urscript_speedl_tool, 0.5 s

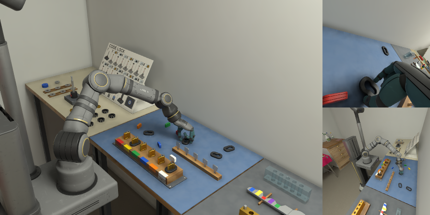R 116 811 1221, 0 100 0, 93 0 -37, 22, tips 12 16 104, 12 64 106, 5 37 62. Base. Camera 823, 0 47 88, 100 -1 0

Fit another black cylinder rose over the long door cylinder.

speedl(in_tool([0.000, 0.000, 0.000, 0.00, 0.00, 0.00]), a=5)
rq_move(246)
set_thumb([0.002, 0.019, -0.004])
set_index([0.003, -0.025, -0.005])
set_middle([0.000, 0.000, -0.002])
set_base([0.000, 0.000, 0.000])
